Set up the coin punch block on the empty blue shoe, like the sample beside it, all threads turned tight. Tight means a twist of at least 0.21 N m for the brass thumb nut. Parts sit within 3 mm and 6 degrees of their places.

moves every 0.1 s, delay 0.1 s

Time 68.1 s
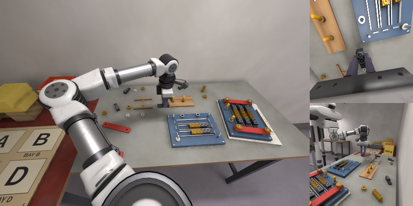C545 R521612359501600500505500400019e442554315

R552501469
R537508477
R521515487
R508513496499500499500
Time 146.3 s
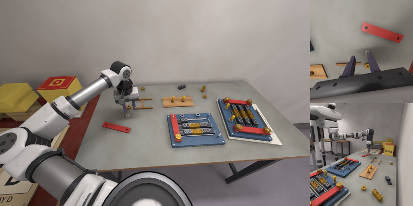C545 R466619359500600500403500474034e415573284

R495518504
hold
hold
hold
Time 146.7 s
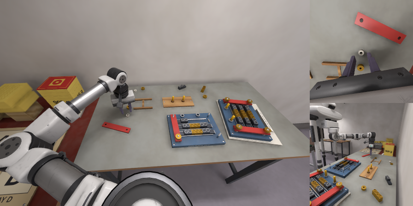C545 R461626362500600500406500467034e415576283

R500500500
hold
R500505500
R500514500
R501521500
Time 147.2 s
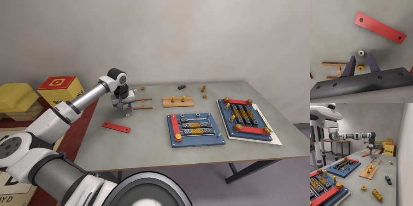C545 R461629362500600500406500467034e415577283

R500524500
R500519500
R500510500
hold
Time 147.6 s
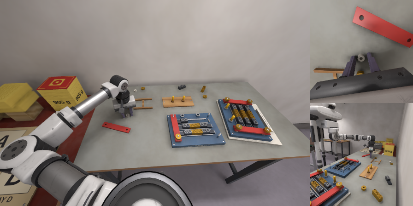C545 R461636362500600500405500467034e415580282

hold
R500499500500500500479
hold
hold
hold
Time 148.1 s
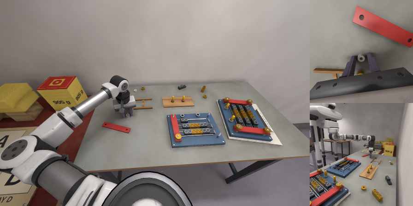C545 R461636362500600500405500467025e415581283

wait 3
R500500500500500500494
hold
hold
R500488500
R502474500500498500500
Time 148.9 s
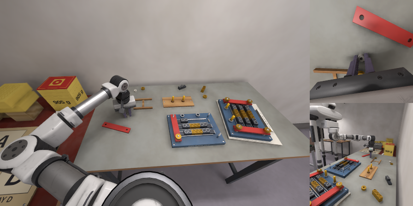C545 R461635362500600500406500467018e415580283

R510458499500489500500
R522452498499478500500e506476513
R539459498499468500500e510479521
R555474498500462500500
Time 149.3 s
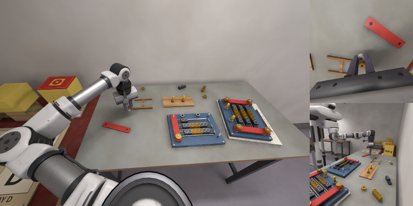C545 R470617361500600500418500443018e417571288

R564488497500458500500
R568497497500454499500
R567501497500451499500
R567501497500449499500
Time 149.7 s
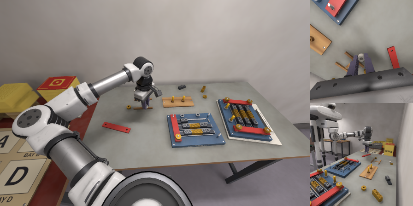C545 R497614360499600500467500406018e427565302

R566500497500448499500
R565500497500448499500
R564500497500448499500
R565500497500448499500
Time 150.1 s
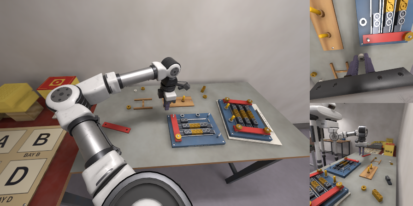C545 R520614359499600500529500404018e438560314

R566500497500449500500e551489532
R567500497500450500500
R568501497500452500500
R568500497500454499500
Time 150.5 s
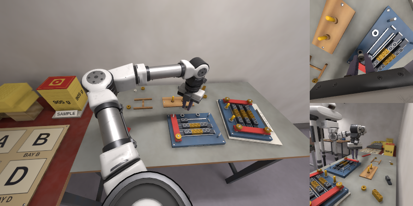C545 R551614358499600499588500453018e464554329

R567500497500458499500
R562501497500464500500
R545508498500475500500
R526515499501484500500
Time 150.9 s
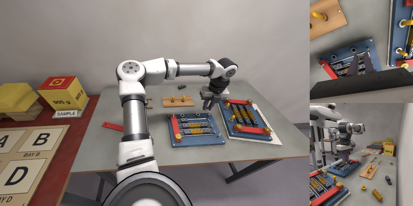C545 R573615357499600499600501498018e482551335

R510514500
hold
hold
R499499500500500500500
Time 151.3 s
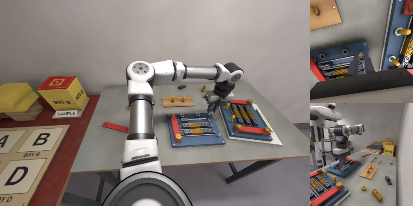C545 R578619356500600500600500507018e489553336

hold
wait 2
R499503501
R499505501
R499507501
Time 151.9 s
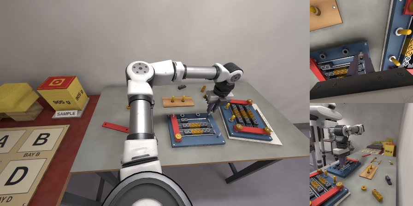C545 R577620357500600500600500507018e489553336

R500508501
R500515500
R500522500
R500523500
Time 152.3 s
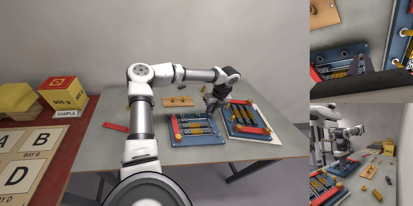C545 R577624357499600500600500507018e489555337

R500519500
R500510500
R500504500
hold
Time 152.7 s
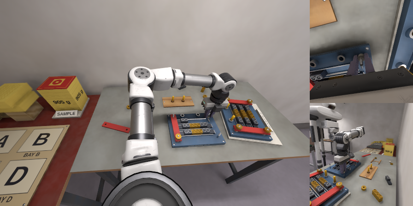C545 R577630357500600500600500507018e489558337

hold
R500500500500500500510
R500500500500500500509
hold
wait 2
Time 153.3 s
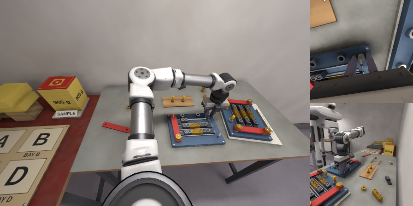C545 R577630357500600500600500507027e489558337

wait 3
R500490500
R500478501500500500508
R499464507500503500500
R498460516500508500500
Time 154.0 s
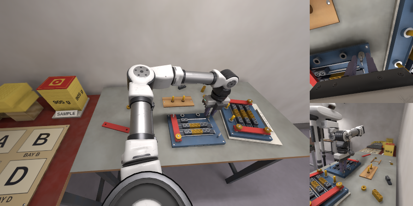C545 R577625357500600500600500507027e489556337

R495471534500515500500
R493487550500521500500
R492498559500525500500
R492501560500527500500
